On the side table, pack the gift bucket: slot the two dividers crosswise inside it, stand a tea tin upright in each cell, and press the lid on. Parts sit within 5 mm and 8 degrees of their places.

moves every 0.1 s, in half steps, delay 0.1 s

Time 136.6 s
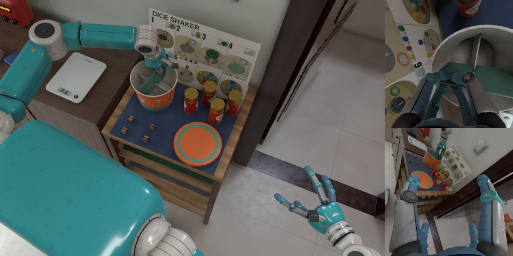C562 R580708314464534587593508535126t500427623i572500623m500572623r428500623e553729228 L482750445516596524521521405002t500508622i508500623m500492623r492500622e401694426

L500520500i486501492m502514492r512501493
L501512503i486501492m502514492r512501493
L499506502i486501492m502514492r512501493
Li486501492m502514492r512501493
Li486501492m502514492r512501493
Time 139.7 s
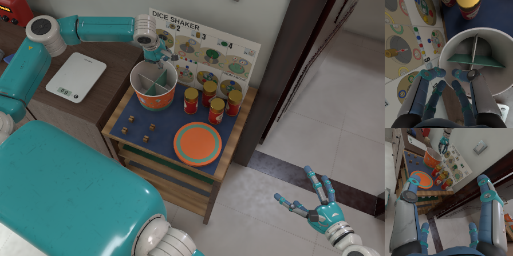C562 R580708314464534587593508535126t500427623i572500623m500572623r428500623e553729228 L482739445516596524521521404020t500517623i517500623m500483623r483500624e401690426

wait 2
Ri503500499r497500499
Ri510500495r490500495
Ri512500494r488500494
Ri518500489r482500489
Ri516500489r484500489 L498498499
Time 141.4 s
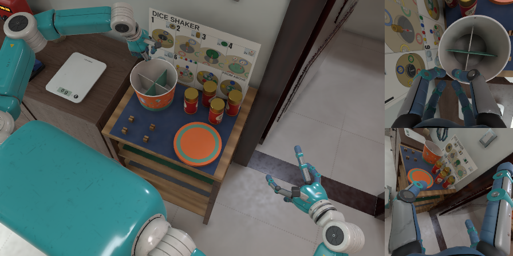C562 R573712329469543585595509530103t500442623i596500608m500558624r403500608e556725230 L468732448529594516528508404020t500517623i517500623m500483623r483500624e382690429

R452524592484508496500t500506500m500488500e539426534 L432474514478492473500e408506486
R452524592482508495500t500507500m500491500 L439482513477492475500
R456522581485510494500t500507500m500495500 L443492511479494480500
R466520566488508496500t500508500m500497500e529434553 L445502510485496485500
R471518557490508497500t500497500m500497500 L444506507489496487500
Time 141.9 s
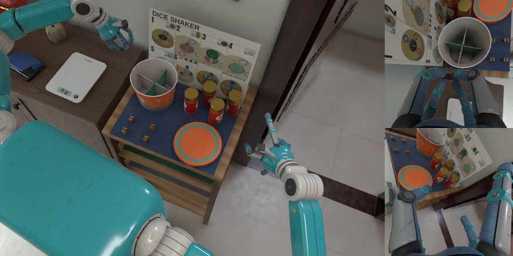C562 R560720354478558579597508521079t500451623i596500608m500543623r404500608e567703241 L451726452550587500534480408020t500517623i517500623m500483623r483500624e357692426

R470518563488508496500t500507499i498500501m500482496r502500501e529538587 L435504496488496489500
R463520576487508495500t500504500i499500500m500499500r501500500e532572613 L419500483486498488500
R459522584485510494500t500515498i499500501m500485497r501500501e523552629 L412492475485498485500
R455520587485510494500t500501500i502500499m500508501r498500499e511532636 L406484465486498488500
R451522590485510494500e499530637 L406480456487498491500
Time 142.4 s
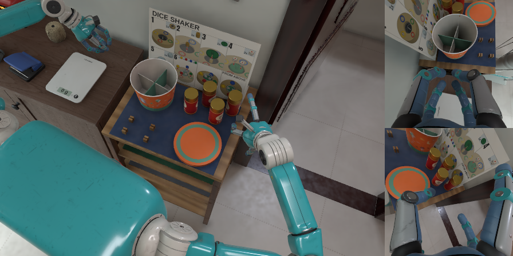C562 R553726371485566573599507514063t500458623i595500610m500535622r405500610e575710267 L434727450559580492534466412020t500517623i517500623m500483623r483500624e337693417

R451524590483512494500 L413478455486498488500
R454526589483512494500 L433494465488498489500
R454524589485510494500 L461522480490498493500
R460520578488508494500 L486530493493500496500
R470516559491506495500 L496516498
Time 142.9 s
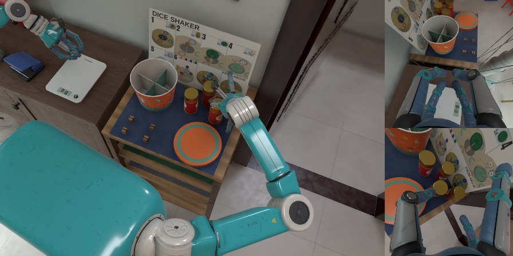C562 R539735399497579561600502502069t500459623i595500609m500541623r405500609e570715304 L411726440568572484532452418020t500517623i517500623m500483623r483500624e320684401

R482508536495504497500 L499502497498500499500
R492500512
hold
hold
hold
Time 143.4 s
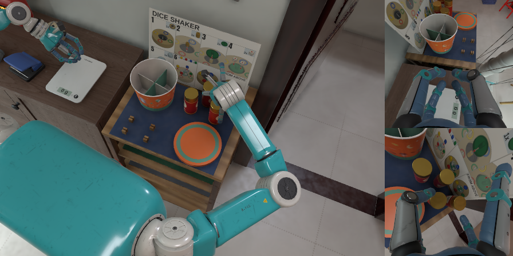C562 R534737408501582557600500498069t500459623i595500609m500541623r405500609e565714315 L411728440568571483531450419020t500517623i517500623m500483623r483500624e320684401

hold
hold
hold
R499496497
hold
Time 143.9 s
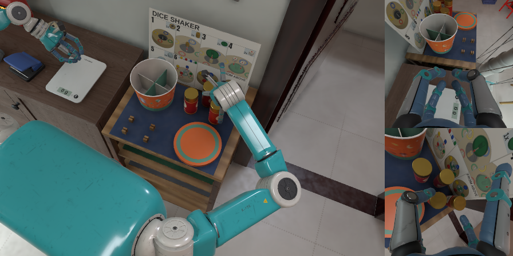C562 R534737408501582557600500498069t500459623i595500609m500541623r405500609e566714315 L411728440568571483531450419020t500517623i517500623m500483623r483500624e320684401

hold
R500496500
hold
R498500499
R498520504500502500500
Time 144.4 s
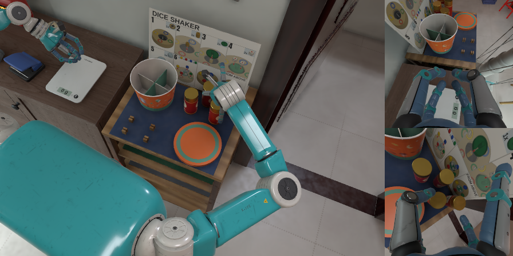C562 R535737408501582557600500498069t500459623i595500609m500541623r405500609e566714315 L411728440568571483531450419020t500517623i517500623m500483623r483500624e320684401

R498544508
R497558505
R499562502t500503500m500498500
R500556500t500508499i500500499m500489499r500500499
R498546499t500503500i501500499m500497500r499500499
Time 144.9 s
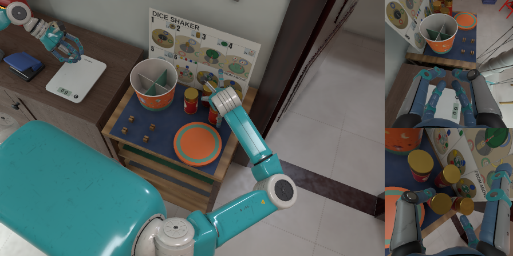C562 R534750409502582557600500497069t500459623i595500609m500541623r405500609e564720315 L411728440568571483531450419020t500517623i517500623m500483623r483500624e320684401

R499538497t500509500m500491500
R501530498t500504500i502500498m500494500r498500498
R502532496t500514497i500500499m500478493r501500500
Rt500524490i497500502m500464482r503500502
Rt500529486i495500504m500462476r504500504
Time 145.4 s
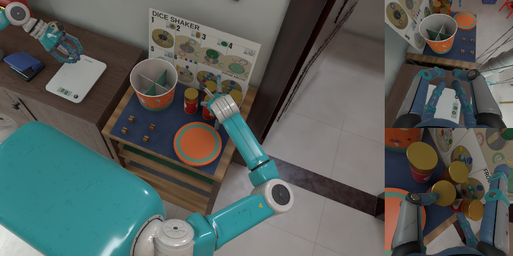C562 R533756409500580560600502498045t500470621i594500611m500528622r407500611e564724313 L410728440568571483531450419020t500517623i517500623m500483623r483500624e320684401

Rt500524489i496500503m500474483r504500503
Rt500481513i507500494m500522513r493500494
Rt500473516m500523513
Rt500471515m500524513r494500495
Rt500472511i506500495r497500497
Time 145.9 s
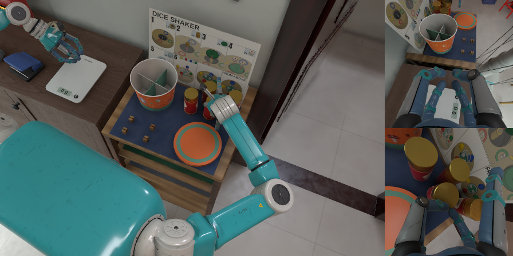C562 R534757409501581559600500498012t500488615i591500613m500513618r407500612e564725313 L411728440568571483531450419020t500517623i517500623m500483623r483500624e320684401

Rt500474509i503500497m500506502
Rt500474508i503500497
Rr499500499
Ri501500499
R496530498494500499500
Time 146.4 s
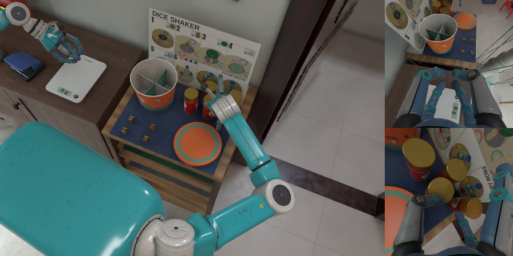C562 R535756409501580559600501497035t500479620i596500609m500527623r404500609e564724313 L411728440568571483531450419020t500517623i517500623m500483623r483500624e320684401

Rt500477505
hold
R495524497t500478505
R495512497
R497500501t500482505
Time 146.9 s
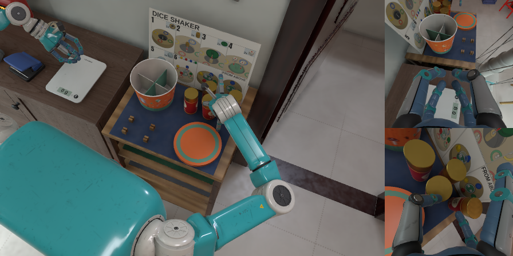C562 R535755409500581559600502497041t500473621i596500608m500527623r404500609e564724313 L411728440568571483531450419020t500517623i517500623m500483623r483500624e320684401

R499488502t500486503m500503500
R494480503497496496500t500483499m500512500
R486476509499490497500t500491498m500515500
R480476512501484498500t500503498m500512500
R479478514501482498500t500510499
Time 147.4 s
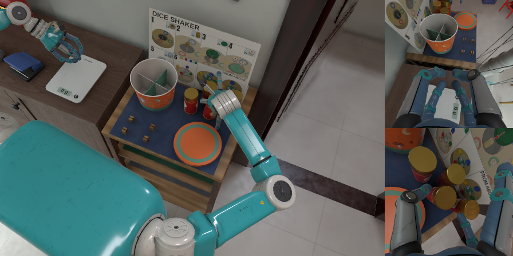C562 R533752410499582557600501501075t500447625i596500608m500535623r404500609e564721315 L411728440568571483531450419020t500517623i517500623m500483623r483500624e320684401

R481480515500484500500t500509499
R483482511500486500500
R488486505t500502500
Rt500501500
R498498499500498500500
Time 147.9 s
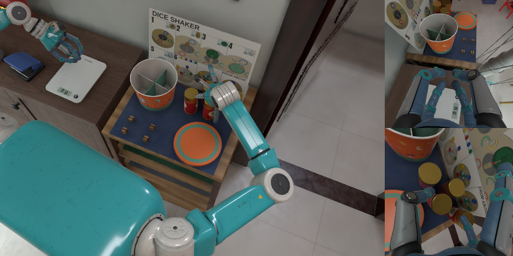C562 R528747414492582557599500514071t500458623i596500608m500541623r404500609e562718319 L411728440568571483531450419020t500517623i517500623m500483623r483500624e320684401

hold
hold
R499500497500502500500
R501518498500508500500
R503536499500514500500t500503500m500497500
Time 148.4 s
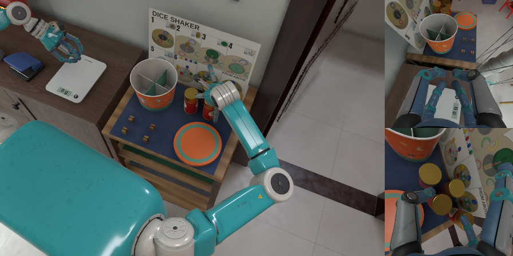C562 R528747414492582557599500515070t500458623i596500608m500541623r404500609e562719319 L411728440568571483531450419020t500517623i517500623m500483623r483500624e320684401

R503540499500512500500t500508499i499500501m500488498r501500501
R501536498502506501500t500503500i501500500m500497500r499500500
R500534500t500509500m500491500
R498528499500502500500t500504500i499500500m500495500
R499516497t500516496i497500502m500477493r503500503
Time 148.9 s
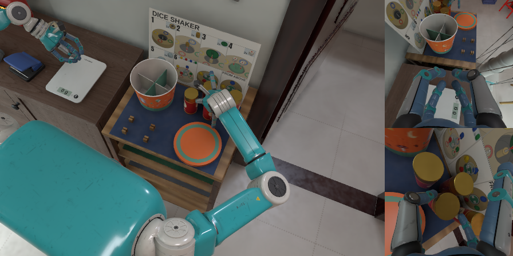C562 R529758414496582558600500507058t500464623i597500608m500535623r403500608e561724318 L411728440568571483531450419020t500517623i517500623m500483623r483500624e320684401

Rt500505500i501500499m500496500r500500499
Rt500505499m500493499r499500499
Rt500517494i502500499m500477491r501500501
R500494500t500528486i498500502m500462478r503500502e497506501
R500470500t500530484i495500504m500460474r505500504
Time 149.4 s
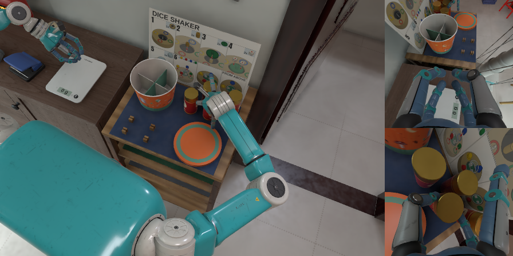C562 R529760414496582557600500506047t500469623i594500611m500530623r406500611e561725318 L411728440568571483531450419020t500517623i517500623m500483623r483500624e320684401

R498442499t500531484i495500504m500459474r506500504
R498416499i495500504r505500504
R499402497i495500504r506500504
R498396499r506500504
R493398501r504500502
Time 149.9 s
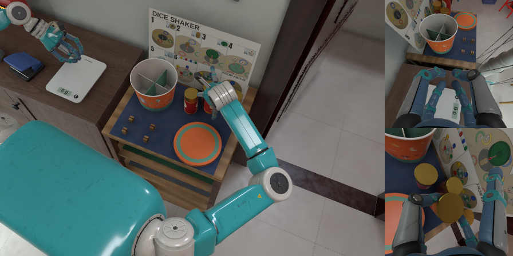C562 R529744414496582557600500506045t500471622i588500616m500529622r413500616e562717320 L411728440568571483531450419020t500517623i517500623m500483623r483500624e320684401

R479402510r503500502
R463412519500498500500r503500502
R441438535500496500500
R425464545500494500500
R416486549500494500500r500500499
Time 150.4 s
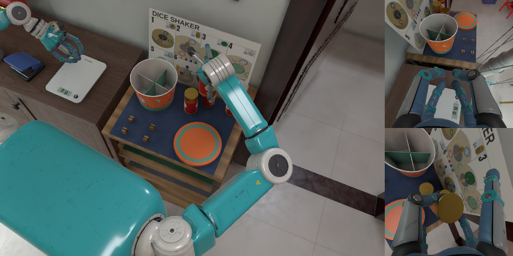C562 R521721419495582557600501507045t500471622i585500617m500529622r419500620e557703330 L411728440568571483531450419020t500517623i517500623m500483623r483500624e320684401

R413498550500494500500e437494557
R413502550502494501500r500500499e430500556
R413504550503494499500r504500502
R413504550501494498500
R415502551500496500500
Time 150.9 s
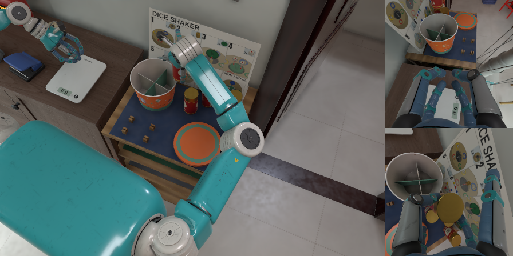C562 R497720433492582557599500513045t500471622i585500617m500529622r420500620e539700346 L411728440568571483531450419020t500517623i517500623m500483623r483500624e320684401

R416502549502496501500
R421502545502494501500
R437500535
R456500524
R477498513503498499500
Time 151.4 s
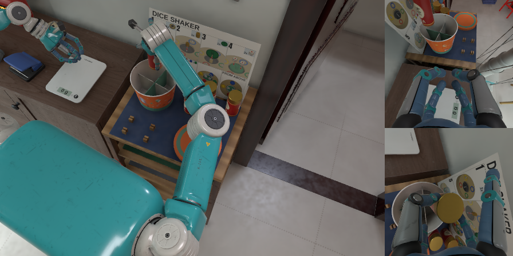C562 R476722446489582556598501518045t500471622i585500617m500529622r424500622e517696356 L411728440568571483531450419020t500517623i517500623m500483623r483500624e320684401

hold
hold
hold
hold
R499522493
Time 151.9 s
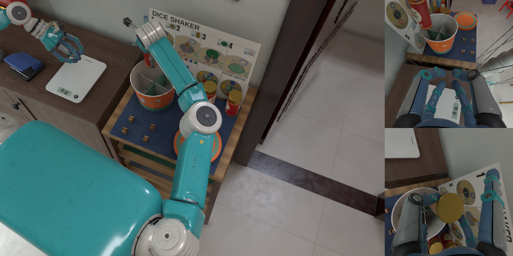C562 R473722448489582557598500519045t500471622i585500617m500529622r424500622e513695357 L411728440568571483531450419020t500517623i517500623m500483623r483500624e320684401

R501550489
R502562492498500499500
R501560494
R497560492e505546496
R501562494e505544494
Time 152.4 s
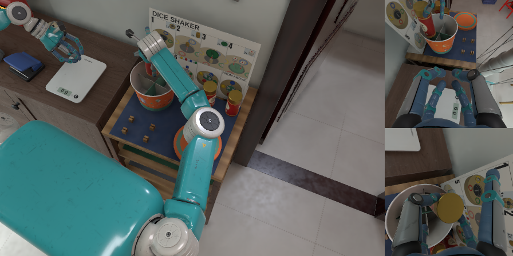C562 R473735447490582556598500518045t500471622i585500617m500529622r424500622e516703356 L411728440568571483531450419020t500517623i517500623m500483623r483500624e320684401

R501562494e506540492
R500560491
R499550493
R500540496t500523490m500467483r501500500
R499534497t500508497m500487496r501500500
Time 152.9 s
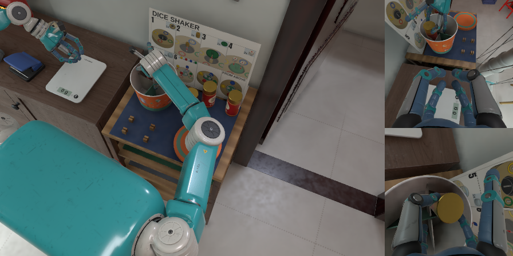C562 R474752445490582556598500519045t500471622i585500617m500529622r424500622e518713354 L411728440568571483531450419020t500517623i517500623m500483623r483500624e320684401

R499528497t500499500m500501500r499500500
R499514497t500498500m500502500r499500500
Rt500497500m500503500
R501498498t500497500m500503500
Rt500496500i505500496m500504500r491500495
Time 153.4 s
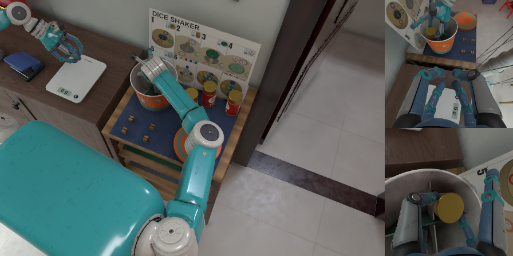C562 R474759445489582556598500519051t500468623i585500617m500532623r424500622e517717353 L411728440568571483531450419020t500517623i517500623m500483623r483500624e320684401

Ri508500494m500504500r486500491
R498492499i509500493r486500491
R498470499i507500494r489500492
R501444498498498499500r492500494
R512422495494494499500i502500498
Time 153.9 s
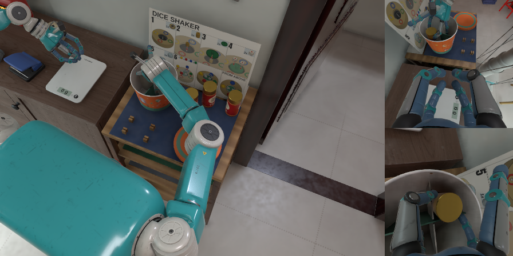C562 R474758445490582556598500519059t500464623i593500612m500536623r411500614e517715353 L411728440568571483531450419020t500517623i517500623m500483623r483500624e320684401

R525412491492490498500i503500497r497500497
R549422485491488495500
R568440477489488494500t500495500m500505500r499500499
R583462471491488495500e555490481
R590480470491488495500
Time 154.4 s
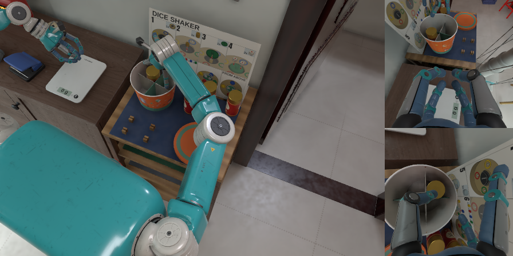C562 R484737442487587549596499527061t500463623i593500611m500537623r405500609e525704353 L411728440568571483531450419020t500517623i517500623m500483623r483500624e320684401

R593494469492490498500
R593502469494492499500
R591510468493494496500
R591514468493494496500
R591516468495492497500
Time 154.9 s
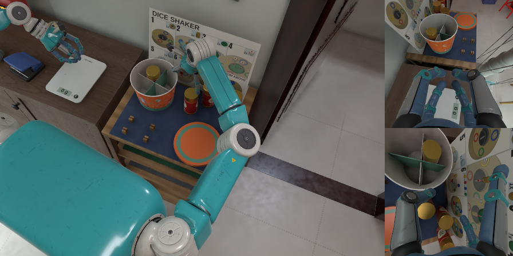C562 R509736433486590541593498536069t500459623i593500611m500541623r404500609e541704345 L411728440568571483531450419020t500517623i517500623m500483623r483500624e320684401

R593514469494492499500
R593516469492492498500
R591516468493492496500
R588516469495492497500
R582514473494492499500
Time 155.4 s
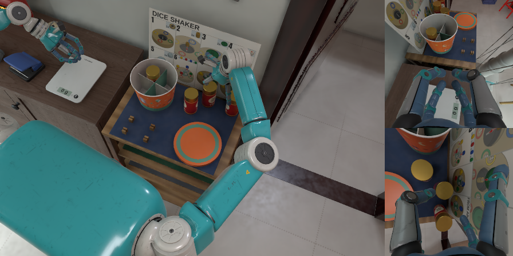C562 R535741424484593534590499543069t500459623i593500611m500541623r404500609e552706335 L411728440568571483531450419020t500517623i517500623m500483623r483500624e320684401

R566510478496494500500
R547506484496496498500
R523502490
hold
hold
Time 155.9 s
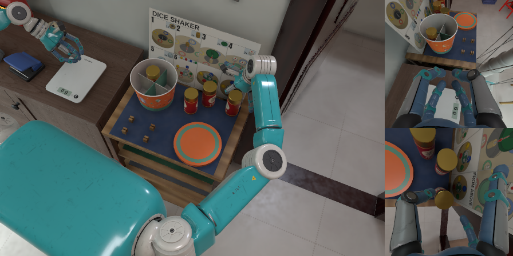C562 R551744419483594530588500548069t500459623i593500611m500541623r404500609e556706331 L411728440568571483531450419020t500517623i517500623m500483623r483500624e320684401

hold
hold
R503522499
R504546500502498501500t500502500i503500497m500498500e497534496
R503552499t500507500i502500498m500489499r501500501
R501546498t500503500i503500497m500497500r499500500
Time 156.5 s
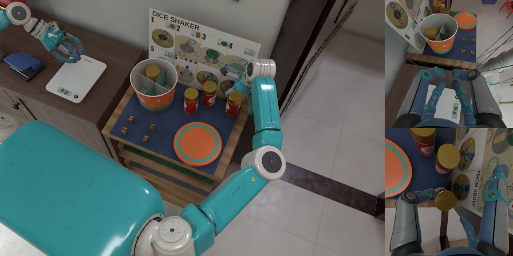C562 R551750419483594530588500548069t500459623i593500611m500541623r404500609e556709331 L411728440568571483531450419020t500517623i517500623m500483623r483500624e320684401

R501538498501500498500t500509500m500491500
R501532498t500504500i503500497m500494500r501500500
R498518499t500515496i501500499m500478493r503500502
R498504499t500504500i504500497m500496500r499500499
Rt500505499i504500497m500494499
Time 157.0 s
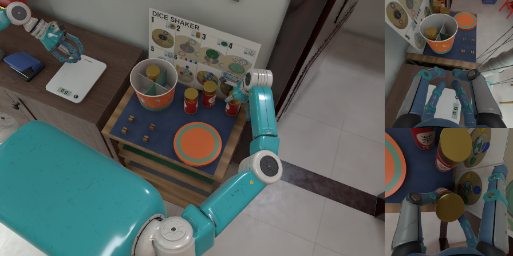C562 R552760419483594530587500549048t500468622i592500612m500530622r407500611e555715330 L411728440568571483531450419020t500517623i517500623m500483623r483500624e320684401

Rt500517494i502500498m500477491r498500499
R498492499t500527487i498500502m500462478r502500502
R498470499500502500500t500529485i495500504m500460474r505500504
R496442498500504500500t500530484i495500504m500459474r505500504
R492418498500506500500i495500504r505500504
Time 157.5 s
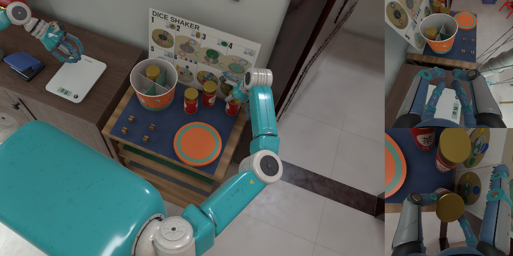C562 R551758419483594530588500548046t500470622i592500612m500529622r408500612e555714330 L411728440568571483531450419020t500517623i517500623m500483623r483500624e320684401

R485404499500508500500i495500504r505500504
R471400499500510500500t500529485i494500504
R460406499500510500500i497500502
R445416501500510500500
R429428502500512500500i498500501
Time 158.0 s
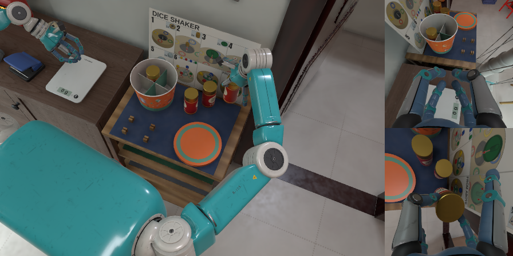C562 R546734419486594532591500541045t500470622i585500618m500529622r414500617e556702332 L411728440568571483531450419020t500517623i517500623m500483623r483500624e320684401

R418444502499512502500
R410458505499510502500e471488526
R403474504500508500500i497500502
R401484505500508500500
R401494505500508500500
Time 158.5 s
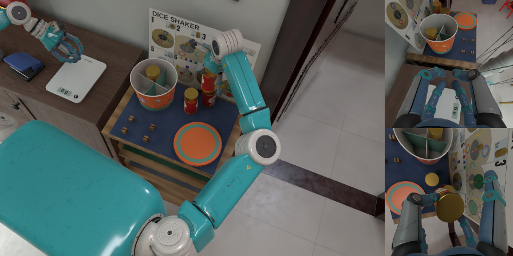C562 R526721421489594532595500532045t500470622i583500619m500529622r415500617e549695339 L411728440568571483531450419020t500517623i517500623m500483623r483500624e320684401

R401500505500508500500i499500500
R399502504500508500500i501500499
R399502504499508502500
R403502504500506500500i498500501
R410502505500506500500
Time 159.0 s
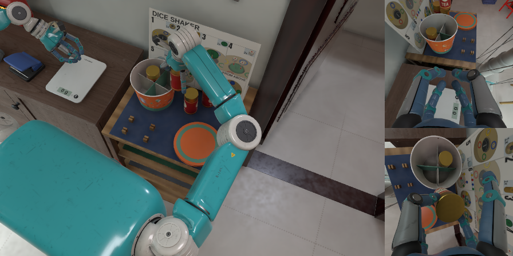C562 R495721423492594533597500523045t500470622i581500620m500529622r415500617e537694347 L411728440568571483531450419020t500517623i517500623m500483623r483500624e320684401

R427500503502506501500
R448500500502504501500
R473498500
hold
hold
